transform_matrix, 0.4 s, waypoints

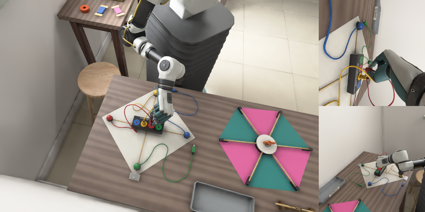R 321 -405 74, 1 -74 -67, 100 -2 3, 2, tips 15 35 124, 16 58 125, 7 45 62, -10 42 56, -22 42 51. Base. Camera 573 -569 785, -37 28 -89, 54 84 4
matrix: 0.032 0.999 0.007 0.321 0.668 -0.016 -0.744 -0.405 -0.744 0.029 -0.668 0.074; gripper: 0.002; thumb: 0.015 0.035 0.124; index: 0.016 0.058 0.125; middle: 0.007 0.045 0.062; ring: -0.010 0.042 0.056; little: -0.022 0.042 0.051
base: 0.000 0.000 0.000

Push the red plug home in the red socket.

matrix: 0.029 1.000 0.005 0.322 0.668 -0.016 -0.744 -0.405 -0.744 0.024 -0.668 0.071; gripper: 0.000; thumb: 0.016 0.046 0.120; index: 0.018 0.047 0.121; ring: -0.011 0.042 0.056
